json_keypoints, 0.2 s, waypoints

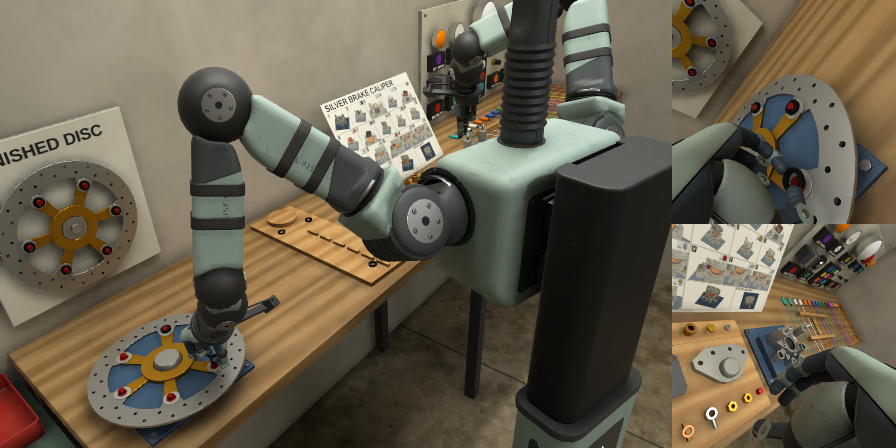R 454 -298 1071, 0 0 -100, 62 -79 0, 23, tips 13 21 104, 20 58 105, 5 57 105, -9 34 55. L 271 472 897, -1 0 -100, -97 -26 1, 8, tips 15 -25 90, 15 -52 91, 6 -38 53, -8 -35 48. Base. Camera -409 618 1511, 75 -45 -49, -55 -83 -8
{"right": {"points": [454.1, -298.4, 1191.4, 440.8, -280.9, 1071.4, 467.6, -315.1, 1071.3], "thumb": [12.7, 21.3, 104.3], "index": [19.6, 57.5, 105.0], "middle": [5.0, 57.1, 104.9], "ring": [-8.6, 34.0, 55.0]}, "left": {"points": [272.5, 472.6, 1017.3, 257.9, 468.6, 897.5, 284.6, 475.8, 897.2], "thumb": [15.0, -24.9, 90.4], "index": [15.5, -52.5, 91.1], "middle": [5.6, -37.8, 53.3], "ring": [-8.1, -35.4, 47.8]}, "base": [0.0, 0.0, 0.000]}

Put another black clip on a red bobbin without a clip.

{"right": {"points": [453.7, -298.3, 1191.6, 440.5, -280.8, 1071.7, 467.2, -314.8, 1071.5], "thumb": [12.0, 20.6, 104.5], "index": [19.6, 58.4, 104.6], "middle": [5.0, 57.7, 104.9], "ring": [-8.6, 34.0, 54.9]}, "left": {"points": [273.6, 476.9, 1012.6, 262.7, 473.8, 892.7, 282.0, 479.0, 892.5], "thumb": [14.6, -28.4, 89.3], "index": [16.1, -48.6, 89.3], "middle": [5.6, -37.8, 53.2], "ring": [-8.1, -34.7, 48.5]}, "base": [0.0, 0.2, 0.000]}
